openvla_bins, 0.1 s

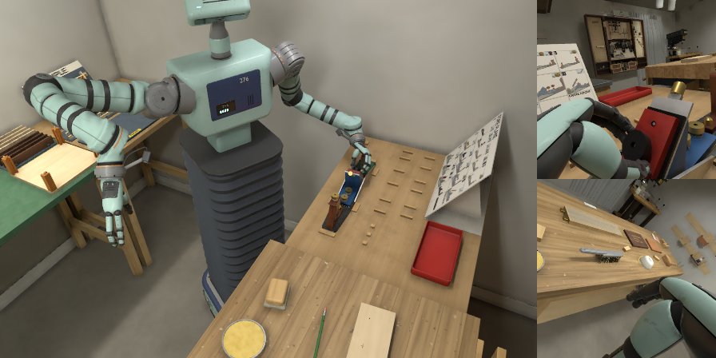R -332 108 935, 5 77 63, 2 63 -77, 81, tips 13 -10 103, 18 89 104, 3 90 105. L 357 -38 1613, -30 95 -2, -66 -19 73, 29, tips 13 -17 104, 20 -61 105, 7 -57 105. Base. Camera 1081, -5 -77 -63

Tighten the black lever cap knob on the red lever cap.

127 128 128 128 128 128 255 128 128 128 128 128 128 128 128 128 127 128 128 141 93 129 97 127 125 128 128 132 128 127 131 128 128 128 128
